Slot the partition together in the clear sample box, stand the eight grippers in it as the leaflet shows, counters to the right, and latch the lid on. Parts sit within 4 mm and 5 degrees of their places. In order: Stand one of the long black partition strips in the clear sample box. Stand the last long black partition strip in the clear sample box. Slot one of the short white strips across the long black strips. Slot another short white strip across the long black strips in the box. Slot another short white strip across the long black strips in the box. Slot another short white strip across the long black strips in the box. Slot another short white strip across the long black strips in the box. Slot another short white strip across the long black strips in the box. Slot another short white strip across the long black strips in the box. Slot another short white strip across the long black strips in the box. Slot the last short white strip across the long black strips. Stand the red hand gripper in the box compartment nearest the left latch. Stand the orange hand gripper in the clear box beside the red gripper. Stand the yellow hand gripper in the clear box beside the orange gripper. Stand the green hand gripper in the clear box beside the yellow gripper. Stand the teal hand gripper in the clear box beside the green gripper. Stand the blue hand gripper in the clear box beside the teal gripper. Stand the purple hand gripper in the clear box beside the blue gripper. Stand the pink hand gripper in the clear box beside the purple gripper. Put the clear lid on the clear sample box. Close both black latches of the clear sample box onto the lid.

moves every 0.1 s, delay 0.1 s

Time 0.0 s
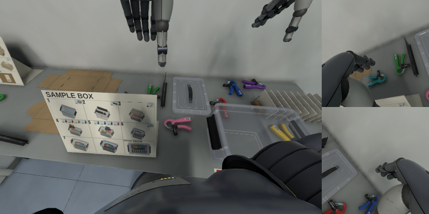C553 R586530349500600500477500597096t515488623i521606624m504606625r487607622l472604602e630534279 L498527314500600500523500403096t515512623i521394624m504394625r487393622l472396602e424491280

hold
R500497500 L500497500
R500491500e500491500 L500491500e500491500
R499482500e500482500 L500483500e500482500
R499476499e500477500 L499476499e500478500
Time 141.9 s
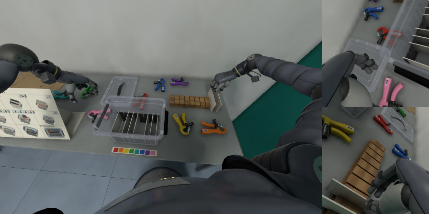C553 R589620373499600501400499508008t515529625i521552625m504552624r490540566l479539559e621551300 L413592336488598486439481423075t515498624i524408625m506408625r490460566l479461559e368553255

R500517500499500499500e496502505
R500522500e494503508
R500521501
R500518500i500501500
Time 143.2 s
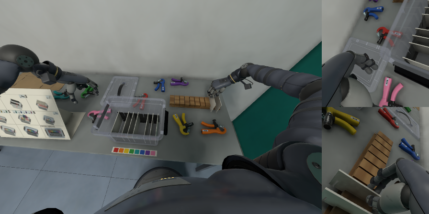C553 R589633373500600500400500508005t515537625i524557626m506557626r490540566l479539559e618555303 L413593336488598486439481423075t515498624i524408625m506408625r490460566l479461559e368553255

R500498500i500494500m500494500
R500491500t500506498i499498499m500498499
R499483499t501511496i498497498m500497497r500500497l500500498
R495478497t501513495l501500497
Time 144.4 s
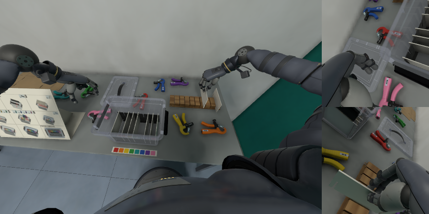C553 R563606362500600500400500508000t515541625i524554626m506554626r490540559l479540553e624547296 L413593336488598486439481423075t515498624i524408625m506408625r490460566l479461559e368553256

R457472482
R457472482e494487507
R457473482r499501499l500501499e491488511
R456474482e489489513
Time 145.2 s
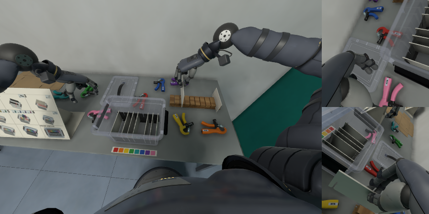C553 R525583347499600499400499507000t515541625i524554626m506554626r490542556l478542551e616536304 L413592336488598486439481423075t515498624i524408625m506408625r490460566l479461559e368552255

R454483478e477483518
R454487478e474479518
R453489477500501501500e471479518
R452493475e468481518
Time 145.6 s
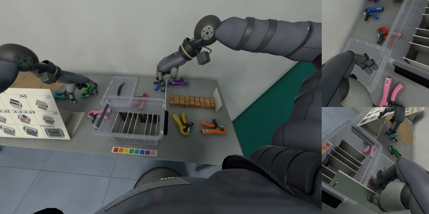C553 R504576337498600499400498507000t515541625i524554626m506554626r490542556l478542551e606529312 L413592336488598486439481423075t515498624i524408625m506408625r490460566l479461559e368553255

R453497474500501502500e465481516
R454502474
R455508475
R462520479501500501500
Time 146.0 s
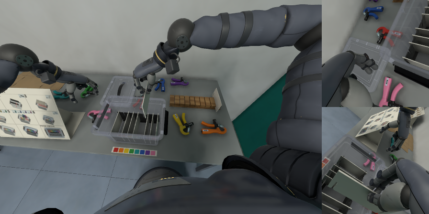C553 R481576325496600499400496508000t515541625i524554626m506554626r490542556l478542551e586519321 L413592336488598486439481423075t515498624i524408625m506408625r490460566l479461559e368553256

R472532484501501502500e468497511
R486539491e479504509
R497541498e488512508
R502541501
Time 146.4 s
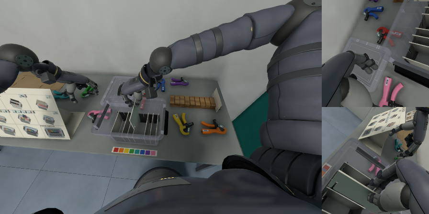C553 R473592320495600500401495509000t515541625i524554626m506554626r490542556l478542551e576520326 L413592336488598486439482423075t515498624i524408625m506408625r490460566l479461559e368553256

R502539500500500500500
R500531500
R500521500
R500510500
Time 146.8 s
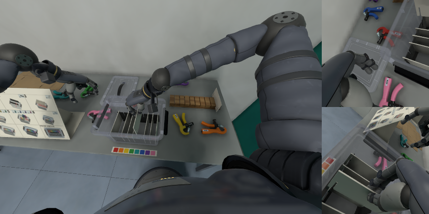C553 R473606320495600500401495509000t515541625i524554626m506554626r490542556l478542551e573528329 L413592336488598486439481423075t515498624i524408625m506408625r490460566l479461559e368552255

hold
hold
hold
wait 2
R501504500500500501500
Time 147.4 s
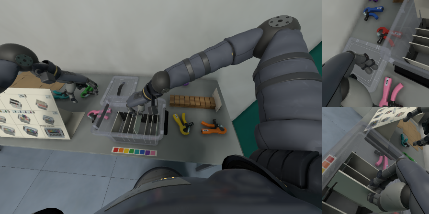C553 R473606320495600500401495509000t515541625i524554626m506554626r490542556l478542551e573529329 L413592336488598486439481423075t515498624i524408625m506408625r490460566l479461559e368552255

R501508501
R501511501499500501500
R500513500
R500515500
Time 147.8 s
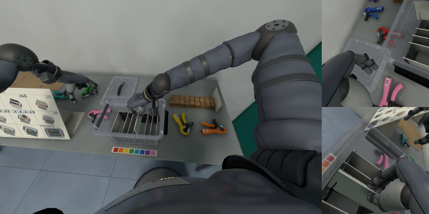C553 R473610321494600499401494509000t515541625i524554626m506554626r490542556l478542551e574533330 L413592336488598486439481423075t515498624i524408625m506408625r490460566l479461559e368553255

R500516500e498510503
R500516500e498510503
R500516499e497513502
R500517500e499514502
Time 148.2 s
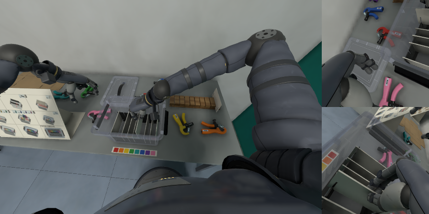C553 R473617321494600499401494509000t515541625i524554626m506554626r490542556l478542551e573537331 L413593336488598486439482423075t515498624i524408625m506408625r490460566l479461559e368553255

R500517500
R500516500
R500517500
R500516500
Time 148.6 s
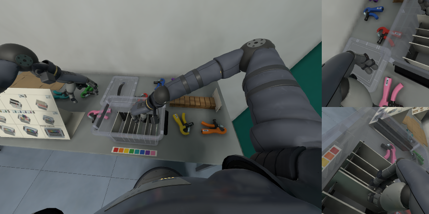C553 R473625321494600499401494509000t515541625i524554626m506554626r490542556l478542551e572545332 L413592336488598486439482423075t515498624i524408625m506408625r490460566l479461559e368553255

R500516500
R500514500
R500511499
R500506499
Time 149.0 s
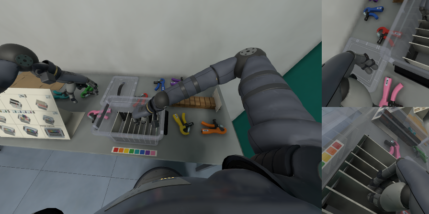C553 R473631321494600499401494509000t515541625i524554626m506554626r490542556l478542551e572549332 L413592336488598486439481423075t515498624i524408625m506408625r490460566l479461559e368553255

hold
hold
Rt501498500i500502500m500502500l501500500
Rt502498500
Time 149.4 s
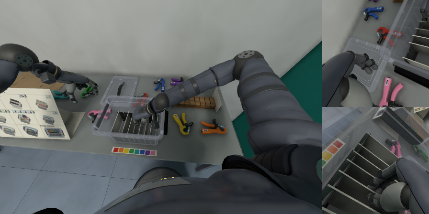C553 R473632321494600499401494509000t515540625i524554626m506554626r490542556l478542551e572551332 L413592336488598486439481423075t515498624i524408625m506408625r490460566l479461559e368553256

Rt503498500
Rt503498499i500502500m501503500
Rt500497500i500502500
Rt498498500i499501500m501503501
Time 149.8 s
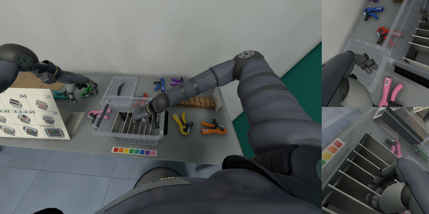C553 R473632321494600499401494509003t518538624i524557626m507556625r490542556l479542551e572551332 L413592336488598486439481423075t515498624i524408625m506408625r490460566l479461559e368553255

Rm500501501
hold
Ri499499499
hold
Ri499500500
hold
R500499500i499500500
R500492500
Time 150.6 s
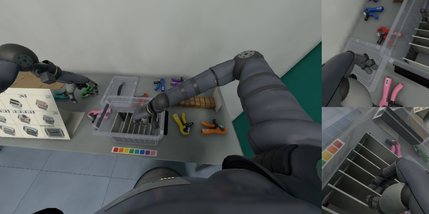C553 R473632321494600499401494509006t516536625i522557626m507556626r490542556l479542551e572551332 L413592336488598486439481423075t515498624i524408625m506408625r490460566l479461559e368553255

R500483500
R500471500e501472499
R501461500
R507456504t499500500
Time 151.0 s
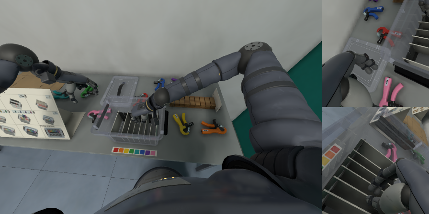C553 R473623321493600500401494509006t516536625i521557625m507557626r490542556l479542551e572544332 L413592336488598486439481423075t515498624i524408625m506408625r490460566l479461559e368553255

R515456508
R527462515
R538471521500500499500
R545478523
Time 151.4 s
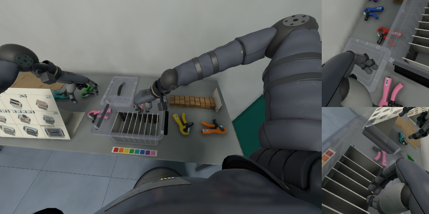C553 R485604327494600500401494509006t515536625i521557625m507557626r490542556l479542551e585526324 L413593336488598486439482423075t515498624i524408625m506408625r490460566l479461559e368553256

R547482524500499499500
R547487524
R548492524500499499500e541514475
R550497523500499498500e535513475
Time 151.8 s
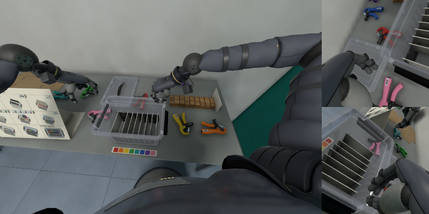C553 R505598337494600500401494509006t515536625i521557625m507557626r490542556l479542551e605531314 L413592336488598486439481423075t515498624i524408625m506408625r490460566l479461559e368553255

R551501521e530515476
R551506520e527515476
R551510520501500499500
R550513519
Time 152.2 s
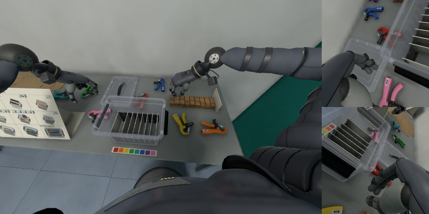C553 R525599345496600500400496508006t515536625i521557625m507557626r490542556l479542551e615536305 L413592336488598486439482423075t515498624i524408625m506408625r490460566l479461559e368552255

R550514518500499498500
R550515518500499498500
R549514518
R549514518e507504489
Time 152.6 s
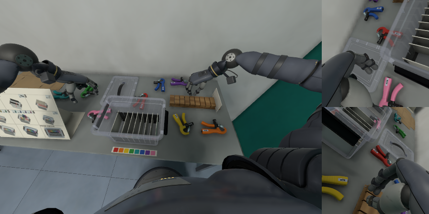C553 R547605353497600501400497507006t515536625i521557625m507557626r490542556l479542551e623543297 L413592336488598486439482423075t515498624i524408625m506408625r490460566l479461559e368553255

R550514519500500499500
R550515519
R549516518
R549515519500500499500
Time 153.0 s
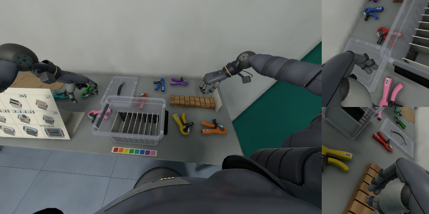C553 R569612361498600500400497507006t515536625i521557625m507557626r490542556l479542551e625545293 L413592336488598486439482423075t515498624i524408625m506408625r490460566l479461559e368552255

R549514519
R547514518500501499500e493502511
R542512517
R532509513500500499500
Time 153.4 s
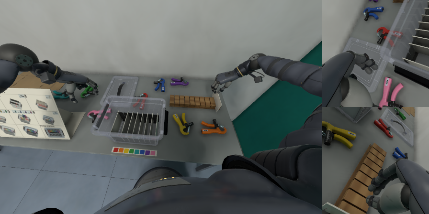C553 R590618369498600500400498508006t515536625i521557625m507557626r490542556l479542551e623548296 L413592336488598486439482423075t515498624i524408625m506408625r490460566l479461559e368553255

R521507508
R510503504
hold
hold
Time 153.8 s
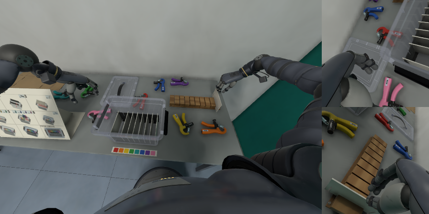C553 R598621372498600500400498508006t515536625i521557625m507557626r490542556l479542551e621549300 L413593336488598486439481423075t515498624i524408625m506408625r490460566l479461559e368553255

hold
R500508500500500499500t500497500i502504500m500503499r500498507l500498506
R500517499m500504499
R499522499
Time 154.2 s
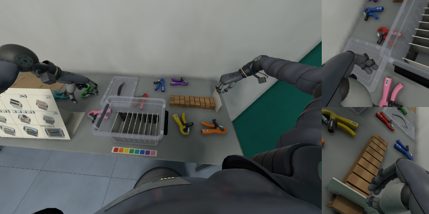C553 R598623372499600500400499508009t515535625i522559625m507558626r490541559l479540554e621550300 L413593336488598486439481423075t515498624i524408625m506408625r490460566l479461559e368553255

R499521500
R500517500r500500502l500500502
R500512499r500500502
R500506499r500500502
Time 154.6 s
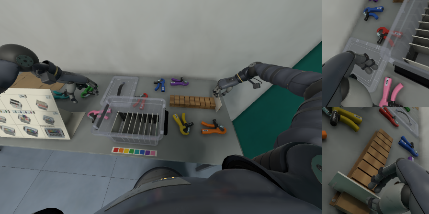C553 R598632372499600500400499508013t515533625i523561625m507561625r490540564l478540558e619554302 L413593336488598486439481423075t515498624i524408625m506408625r490460566l479461559e368553255

R500502500r500500502l501500501
hold
hold
Rt500505500i500496500m500495500
Rt500506500
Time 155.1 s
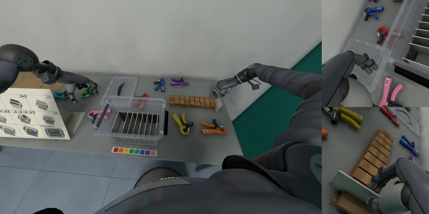C553 R598632372499600500400499508013t515533625i523561625m507561625r490540566l479540559e619554302 L413593336488598486439481423075t515498624i524408625m506408625r490460566l479461559e368553255

Rt500506500i500495500m500494500
Rt500506500i500495500m499494500
R500498500t500505500i500495500m499494500
R500491500t500502499i500495500m500499499
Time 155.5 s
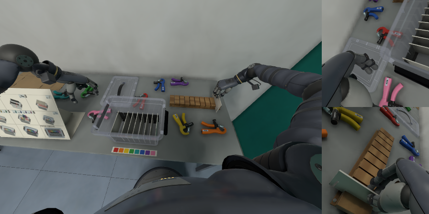C553 R598632372499600500400499508001t515539625i524555626m506555626r490540566l479540559e619554302 L413593336488598486439481423075t515498624i524408625m506408625r490460566l479461559e368553255

R499483500t500506498i500499499m500498498
R495478498t501511496i499498498m500496497r500500498l500500499
R489476494t501513496i499497498m499495498r500500497l500500497
R476475489
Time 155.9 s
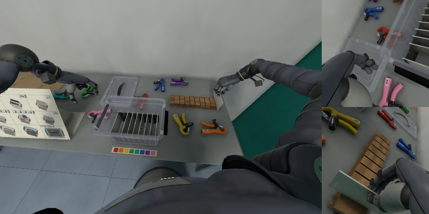C553 R596625371499600500400499508000t515540625i524555625m506554625r490540565l479540559e620552300 L413593336488598486439481423075t515498624i524408625m506408625r490460566l479461559e368553255

R465475485500500499500t501510497r500500497
R459474483501500499500i499495498m500494497r500500497l501501498
R457474482l501501498
R457474481501500500500r500500497l501501498
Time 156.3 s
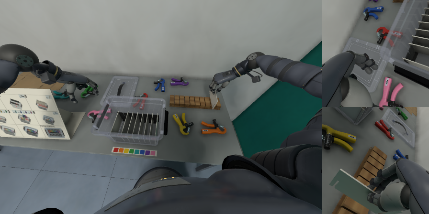C553 R581614365501600501400501508000t515541625i524555625m506554626r490540562l479540555e625548293 L413593336488598486439481423075t515498624i524408625m506408625r490460566l479461559e368553255

R457474482501500500500t501510496l500500498
R456474483501499500500r500501497l500500498e500492499
R456475483501499500500e498490502
R456475484501500500500r500501498l500501498
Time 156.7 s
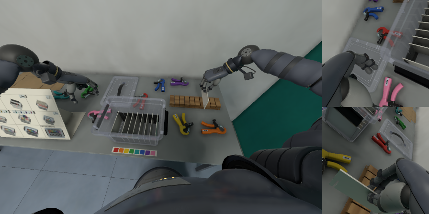C553 R562603358501600503400501507000t515541624i524555625m506554625r490541559l479541553e626546291 L413593336488598486439481423075t515498624i524408625m506408625r490460566l479461559e368553255

R455475485501500500500
R454475487r499501498
R454476488
R454476489e484484520
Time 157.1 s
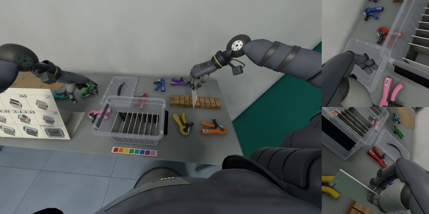C553 R542592351502600505400502507000t515540624i524554625m506554625r490542557l478542551e623542295 L413592336488598486439481423075t515498624i524408625m506408625r490460566l479461559e368553256

R453476490501500500500e480481522
R453477492e477480523
R453478492500500501500e474480523
R452480492
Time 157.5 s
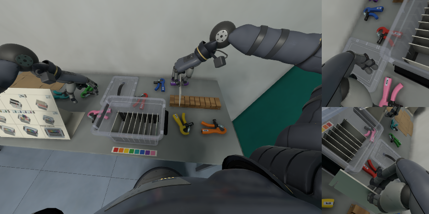C553 R519580347502600505400502507000t515540624i524554625m506554625r490542556l478542551e612531308 L413592336488598486439481423075t515498624i524408625m506408625r490460566l479461559e368553256

R451482492
R450485490500500501500
R449489488500500502500e464481519
R450493487499500502500e462482517
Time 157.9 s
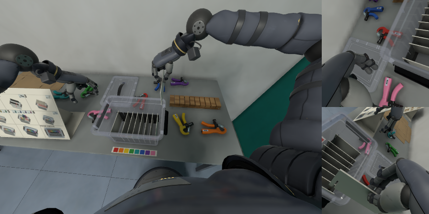C553 R500574343501600505400501507000t515540624i524554625m506554625r490542556l478542551e601526315 L413592336488598486439481423075t515498624i524408625m506408625r490460566l479461559e368553255

R450496486e460483515
R450501483499500502500
R451505482
R452509481499501502500
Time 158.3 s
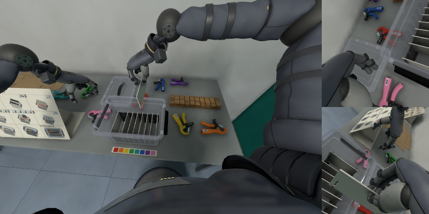C553 R478574337499600503400499507000t515540624i524554625m506554625r490542556l478542551e583518322 L413592336488598486439481423075t515498624i524408625m506408625r490460566l479461559e368553255

R453511480499501502500e456491507
R454513480499500502500e454493505
R454514480499500502500e454496503
R457517482e456500502
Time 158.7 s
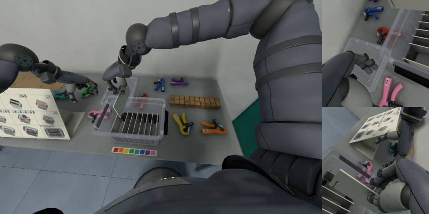C553 R454580327497600501400497508000t515540624i524554625m506554625r490542556l478542551e558515326 L413592336488598486439481423075t515498624i524408625m506408625r490460566l479461559e368553256

R464521485499500502500e461503501
R479530491e474508502
R494537497
R501540500
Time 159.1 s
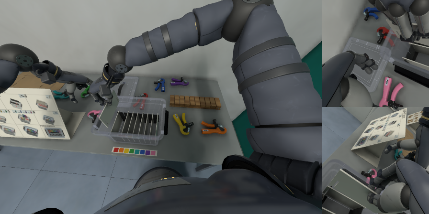C553 R444592323496600500400496508000t515540624i524554625m506554625r490542556l478542551e546519328 L413592336488598486439482423075t515498624i524408625m506408625r490460566l479461559e368553256

R502538500e493520506
R501530500e497523507
R500521500e498517505
R500510500e499507502
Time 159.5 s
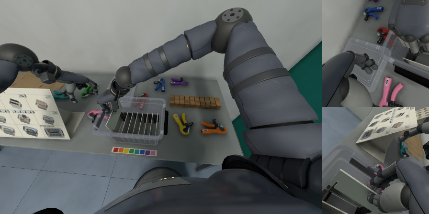C553 R444606323495600500400495508000t515540624i524554625m506554625r490542556l478542551e544527330 L413592336488598486439482423075t515498624i524408625m506408625r490460566l479461559e368552255

Re500503501
hold
hold
R500504500500499500500
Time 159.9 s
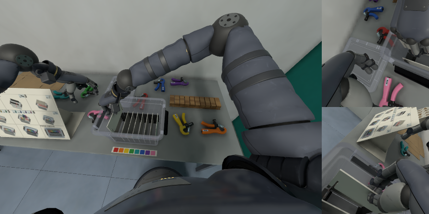C553 R444606323495600500400495508000t515540624i524554625m506554625r490542556l478542551e543528330 L413592336488598486439482423075t515498624i524408625m506408625r490460566l479461559e368553256

R499508500500498500500
R499511500500498500500
R500513501
R500515500
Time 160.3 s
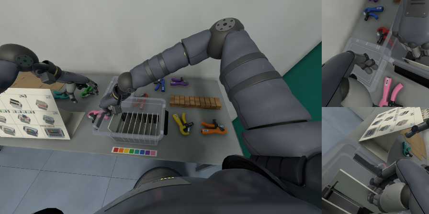C553 R444610323495600500400495505000t515540624i524554625m506554625r490542556l478542551e543530331 L413592336488598486439481423075t515498624i524408625m506408625r490460566l479461559e368553255

R500515500e500515503
R500515500e502522504
R500516500
R500517500
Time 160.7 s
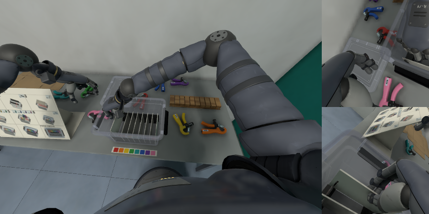C553 R444617323495600500400495505000t515540624i524554625m506554625r490542556l478542551e543537332 L413592336488598486439482423075t515498624i524408625m506408625r490460566l479461559e368553255

R500517500
R501517500
R501517500
R502516500
